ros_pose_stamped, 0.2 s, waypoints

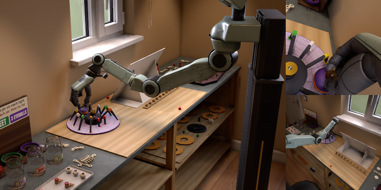R 804 -164 92, 0 0 -100, 83 56 0, 15, tips 20 40 148, 31 74 149, 7 74 148, -13 48 74. Base. Camera 281 1857 979, 9 -92 -37, -100 -10 1
pose: {position: {x: 0.8044, y: -0.1644, z: 0.0920}, orientation: {x: -0.467, y: -0.884, z: -0.001, w: 0.003}}
gripper: {position: 0.0147}
thumb: {thumb_x: 0.0199, thumb_y: 0.0399, thumb_z: 0.1479}
index: {index_x: 0.0310, index_y: 0.0739, index_z: 0.1495}
middle: {middle_x: 0.0071, middle_y: 0.0736, middle_z: 0.1483}
ring: {ring_x: -0.0133, ring_y: 0.0484, ring_z: 0.0740}
base: {forward: 0.0000, left: 0.0000, turn_left: 0.000}

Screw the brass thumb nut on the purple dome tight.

pose: {position: {x: 0.8053, y: -0.1641, z: 0.0920}, orientation: {x: -0.467, y: -0.884, z: 0.001, w: 0.004}}
gripper: {position: 0.0005}
thumb: {thumb_x: 0.0247, thumb_y: 0.0794, thumb_z: 0.1290}
index: {index_x: 0.0275, index_y: 0.0531, index_z: 0.1415}
middle: {middle_x: 0.0066, middle_y: 0.0556, middle_z: 0.1400}
ring: {ring_x: -0.0133, ring_y: 0.0489, ring_z: 0.0711}
base: {forward: 0.0001, left: 0.0000, turn_left: 0.000}
